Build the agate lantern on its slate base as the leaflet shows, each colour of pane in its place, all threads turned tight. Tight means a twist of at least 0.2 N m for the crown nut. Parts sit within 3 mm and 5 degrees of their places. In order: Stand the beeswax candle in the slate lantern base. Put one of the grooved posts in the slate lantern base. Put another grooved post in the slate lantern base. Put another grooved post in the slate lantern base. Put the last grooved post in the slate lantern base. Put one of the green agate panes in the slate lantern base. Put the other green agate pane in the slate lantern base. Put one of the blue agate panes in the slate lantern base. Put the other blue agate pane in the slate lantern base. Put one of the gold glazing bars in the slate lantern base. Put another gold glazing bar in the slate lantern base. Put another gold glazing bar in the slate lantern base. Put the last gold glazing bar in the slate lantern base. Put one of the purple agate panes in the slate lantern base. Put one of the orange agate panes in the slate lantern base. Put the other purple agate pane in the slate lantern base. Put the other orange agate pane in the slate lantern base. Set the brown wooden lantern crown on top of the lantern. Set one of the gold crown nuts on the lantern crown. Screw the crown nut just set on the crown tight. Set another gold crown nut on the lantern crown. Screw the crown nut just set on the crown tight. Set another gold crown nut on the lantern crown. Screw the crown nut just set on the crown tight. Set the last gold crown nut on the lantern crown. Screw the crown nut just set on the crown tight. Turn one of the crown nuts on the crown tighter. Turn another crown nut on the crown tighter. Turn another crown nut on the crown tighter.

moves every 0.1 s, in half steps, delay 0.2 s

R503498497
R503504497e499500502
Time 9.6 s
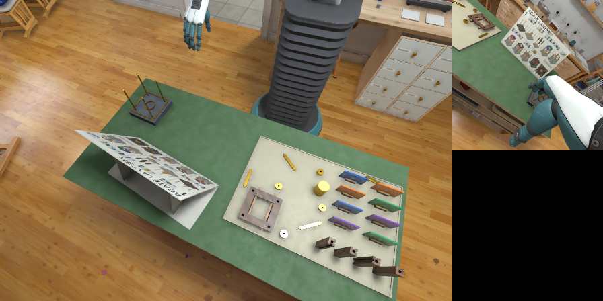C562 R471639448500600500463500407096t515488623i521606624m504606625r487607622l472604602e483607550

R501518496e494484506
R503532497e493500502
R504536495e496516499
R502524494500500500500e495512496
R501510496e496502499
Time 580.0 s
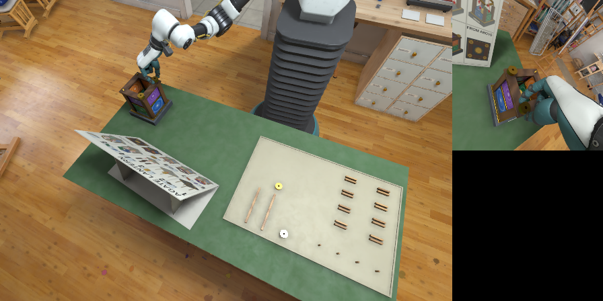C562 R420663421500600502405500469002t503535625i528559626m507545569r490542562l479540556e486647488

Rt512509497i494491496
Rt512510497i493490496
Rt513511497i494489496
Rt512512496i495488496
hold
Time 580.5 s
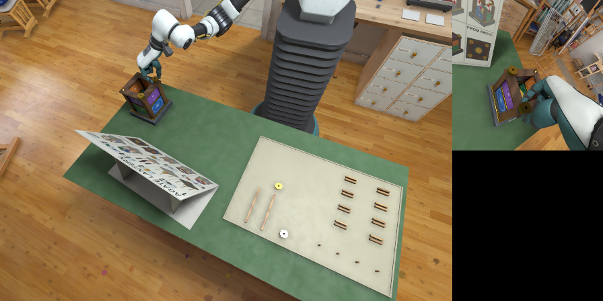C562 R420663421500600502405500469008t508531625i521563626m507545569r490542562l479540556e486647488

Rt505500499i497500499
Rt502498500i498503500
Rt501496500i498505500
Rt498497500i501503500
Rt492499500i508501500
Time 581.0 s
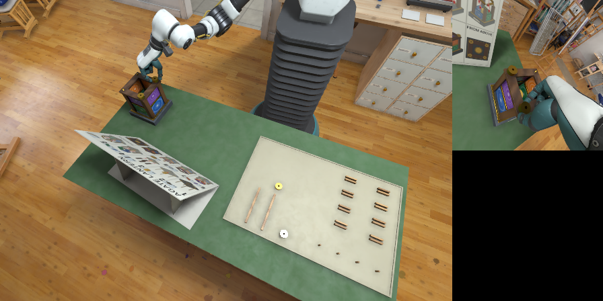C562 R420663421500600502405500469013t517528625i515566626m507545569r490542562l479540556e486647488

Rt486503500i513497500
Rt484507500i514493500
Rt490508499i508492499
Rt500510499i501490498
Rt508512499i495488497
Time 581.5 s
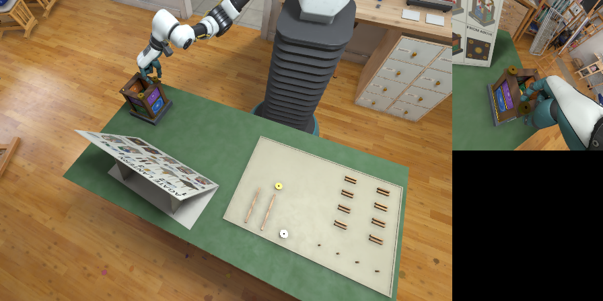C562 R420663421500600502405500469010t501529625i529564626m507545569r490542562l479540556e486647488

Rt510512499i493488497
Rt511508499i494491497
Rt511507499
Rt512507498i495491496
Rt512508498i494491496
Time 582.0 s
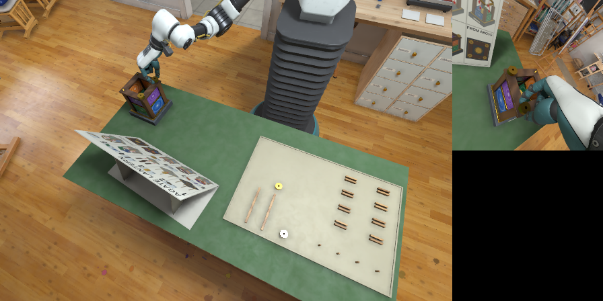C562 R420663421500600502405500469002t503535625i527559626m507545569r490542562l479540556e486647488

Rt512509497i493491496
Rt512510497i493490496
Rt512512496i494489496
hold
Rt509514496
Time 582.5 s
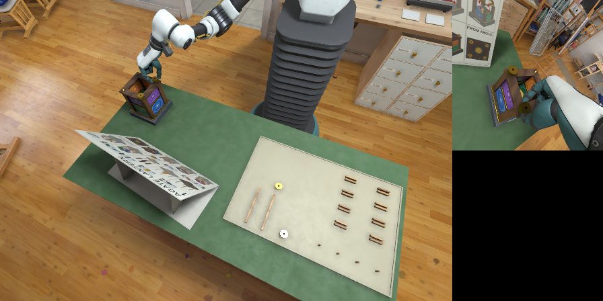C562 R420663421500600502405500469009t510530625i520563626m507545569r490542562l479540556e486647488

Rt503499500i498502500
Rt502496500i499504500
Rt499496500i499504500
Rt494497500i505502500
Rt488501500i511499500
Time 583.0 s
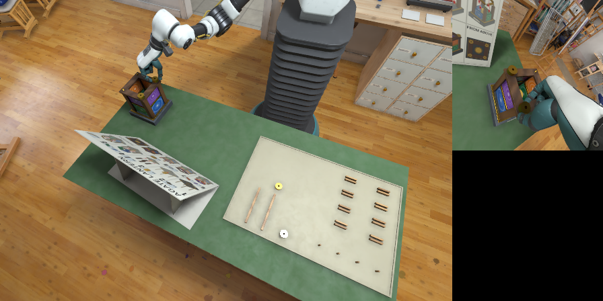C562 R420663421500600502405500469013t517527625i515566626m507545569r490542562l479540556e486647488

Rt485506500i515495500
Rt488508500i512493500
Rt496509499i504491499
Rt505511499i497489498
Rt510513498i493487496
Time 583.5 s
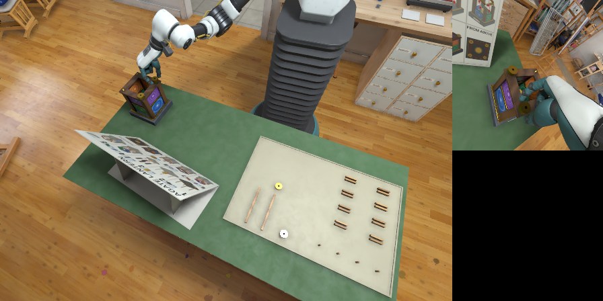C562 R420663421500600502405500469008t500531625i531562626m507545569r490542562l479540556e486647488

Rt511508499i494490497
Ri494491497
Rt511507499i494491497
Rt511508498i493491496
Rt512509497
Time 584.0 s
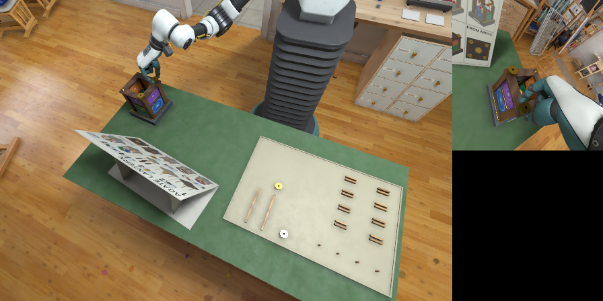C562 R420663421500600502405500469003t504534625i527559626m507545569r490542562l479540556e486647488

Rt512510497i493490496
Rt512511496
Rt511513496i495488496
Rt510514496
R504496501t504500500i497501500
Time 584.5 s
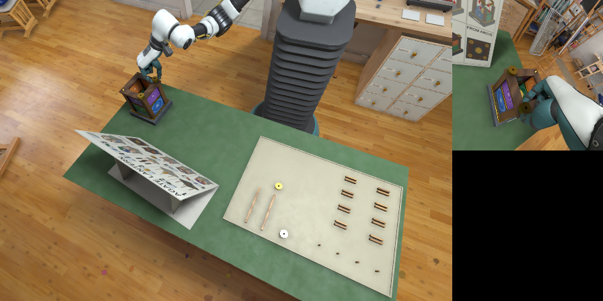C562 R420663421500600502405500469009t512530625i519563626m507545569r490542562l479540556e486647488

Rt502497500i498504500
Rt501496500i499505500
Rt497497499i503503499
Rt490499500i509500500
Rt485504500i514496500
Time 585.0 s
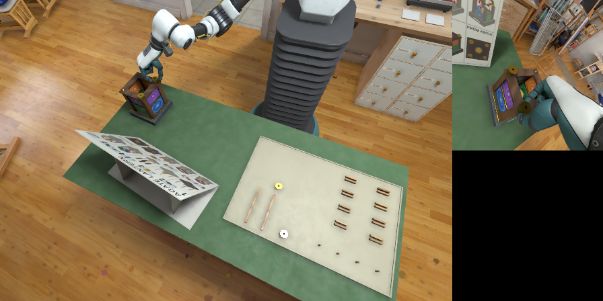C562 R420663421500600502405500469015t517526625i515568626m507545569r490542562l479540556e486647488

Rt485507500i514493500
Rt492509499i507492499
Rt501511499i499490498
Rt509513499i494487497
Rt510512499i493488497
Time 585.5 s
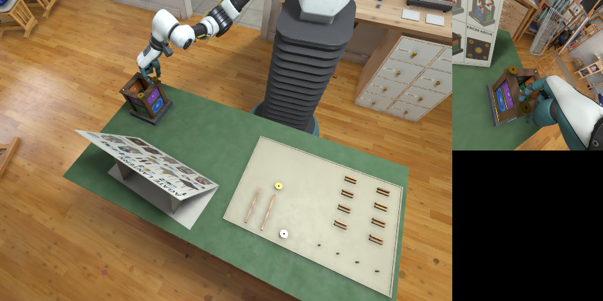C562 R420663421500600502405500469005t500533625i531561625m507545569r490542562l479540556e486647488

Rt511507499i494491497
Rt511507499
Rt512507498i494491496
Rt512508498i494491496
Rt512509497i493491496
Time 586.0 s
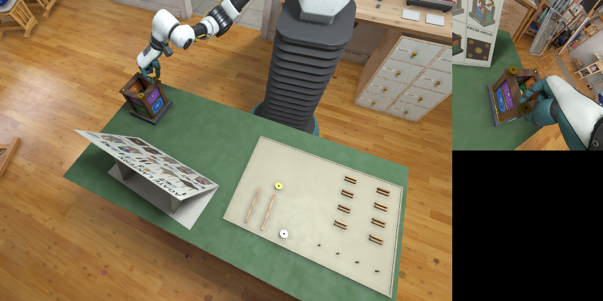C562 R420663421500600502405500469003t504534625i527559626m507545569r490542562l479540556e486647488

Rt513511497i494490496
Rt512512496i495489496
Ri497488496
Rt508514496
Rt503498500i498502500
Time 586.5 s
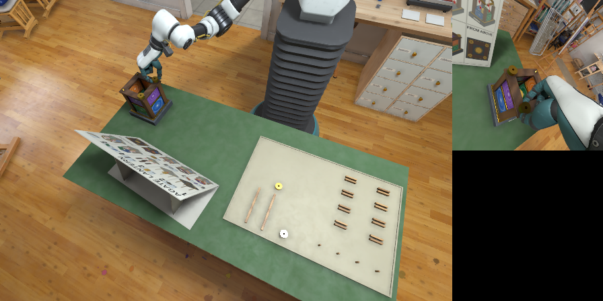C562 R420663421500600502405500469010t513530625i518564626m507545569r490542562l479540556e486647488

Rt502495500i499505500
Rt499495500
Rt493498500i506502500
Rt486502500i512497500
Rt484507500i515493500
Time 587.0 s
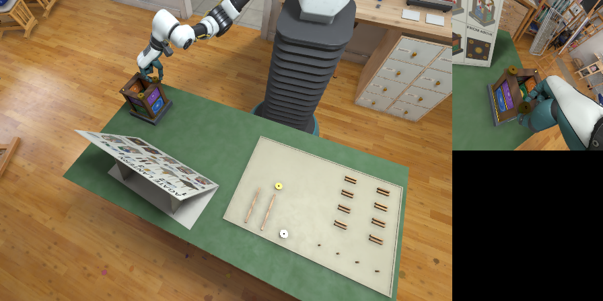C562 R420663421500600502405500469016t516525625i515568626m507545569r490542562l479540556e486647488

Rt489508500i510492500
Rt498510499i502491499
Rt506512499i495489498
Rt510513498i493487496
Rt511508499i494490497
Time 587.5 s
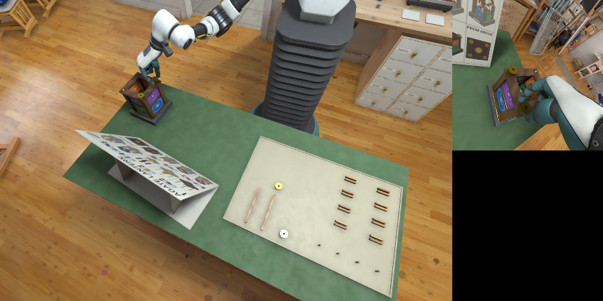C562 R420663421500600502405500469003t501534625i530559626m507545569r490542562l479540556e486647488

Rt511507499i495491497
Rt511507498i494491496
Rt512508498i494491496
Rt512509497i493491495
Rt512510497i494490496
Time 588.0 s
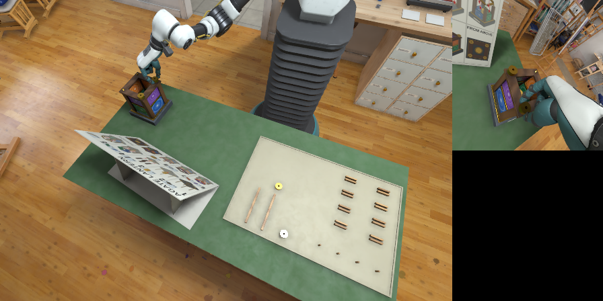C562 R420663421500600502405500469004t505533625i526560626m507545569r490542562l479540556e486647488

Rt512512496i495489496
Ri496488496
Rt509514496
Rt503499500i497501500
Rt502496500i499504500
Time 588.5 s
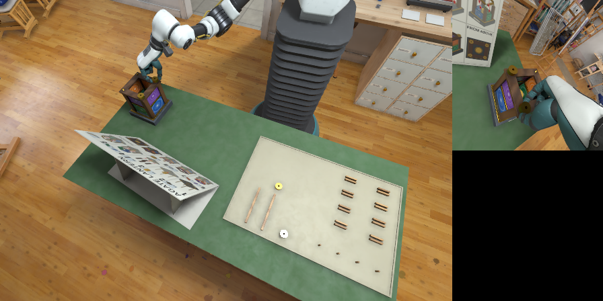C562 R420663421500600502405500469010t514530625i517564626m507545569r490542562l479540556e486648488

Rt500495500i499504500
Rt496497500i504503500
R502498501t489500500i510500500
Rt484505500i514495500
Rt486508500i513493500
